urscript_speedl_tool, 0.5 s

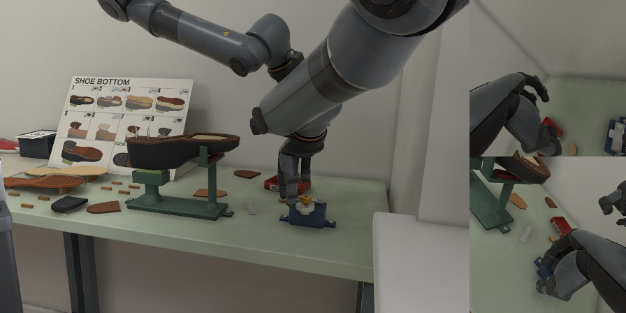R 107 265 727, 0 100 -1, 1 1 100, 25, tips 17 26 124, 25 67 125, 6 67 124, -13 40 67. L 160 162 862, 0 100 0, -84 0 -55, 26, tips 17 -17 108, 27 -75 109, 6 -43 75, -13 -40 66. Camera 338, 0 25 97, 100 -1 0

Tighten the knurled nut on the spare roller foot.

speedl(in_tool([-0.110, -0.018, 0.000, 0.00, 0.00, 0.00]), a=5) # right
rq_move(193) # right
set_thumb([-0.005, -0.002, 0.000]) # right
set_index([0.000, 0.000, 0.000]) # right
set_middle([0.000, -0.003, 0.000]) # right
set_ring([0.000, 0.000, 0.000]) # right
speedl(in_tool([-0.002, 0.001, 0.000, 0.00, 0.00, -0.01]), a=5) # left
rq_move(185) # left
set_thumb([0.000, 0.000, 0.000]) # left
set_index([0.000, 0.000, 0.000]) # left
set_middle([0.000, 0.000, 0.000]) # left
set_ring([0.000, 0.000, 0.000]) # left
